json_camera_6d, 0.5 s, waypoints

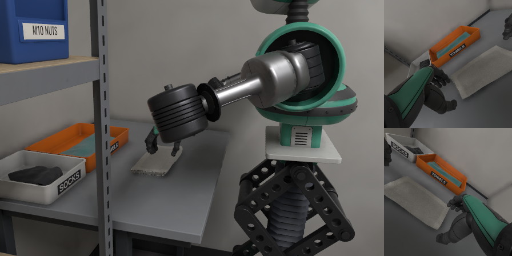R -40 11 1248, -18 97 19, -98 -19 6, 78, tips 15 0 125, 21 93 125, 4 94 125, -13 94 122, -28 95 107. L -91 73 1017, -12 90 42, 95 23 -22, 48, tips 15 -15 124, 21 -78 126, 4 -78 126, -12 -78 122, -27 -81 109. Base. Camera 470, 5 -96 -29
{"right": {"position": [-0.040, 0.011, 1.248], "rotation": [-0.093, 0.177, -0.980, -0.980, -0.191, 0.059], "gripper": 0.078, "thumb": [0.015, 0.000, 0.125], "index": [0.021, 0.093, 0.125], "middle": [0.004, 0.094, 0.125], "ring": [-0.013, 0.094, 0.122], "little": [-0.028, 0.095, 0.107]}, "left": {"position": [-0.091, 0.073, 1.017], "rotation": [0.292, -0.371, 0.881, 0.949, 0.226, -0.220], "gripper": 0.048, "thumb": [0.015, -0.015, 0.124], "index": [0.021, -0.078, 0.126], "middle": [0.004, -0.078, 0.126], "ring": [-0.012, -0.078, 0.122], "little": [-0.027, -0.081, 0.109]}, "base": [0.000, 0.000, 0.000]}

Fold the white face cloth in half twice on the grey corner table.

{"right": {"position": [-0.037, 0.011, 1.251], "rotation": [-0.164, 0.170, -0.972, -0.969, -0.212, 0.126], "gripper": 0.077, "thumb": [0.015, 0.000, 0.125], "index": [0.021, 0.092, 0.125], "middle": [0.004, 0.092, 0.125], "ring": [-0.013, 0.094, 0.122], "little": [-0.028, 0.094, 0.107]}, "left": {"position": [-0.088, 0.073, 1.024], "rotation": [0.258, -0.379, 0.889, 0.957, 0.223, -0.184], "gripper": 0.048, "thumb": [0.015, -0.015, 0.124], "index": [0.021, -0.078, 0.126], "middle": [0.004, -0.079, 0.125], "ring": [-0.012, -0.079, 0.122], "little": [-0.027, -0.081, 0.109]}, "base": [0.000, 0.000, 0.000]}
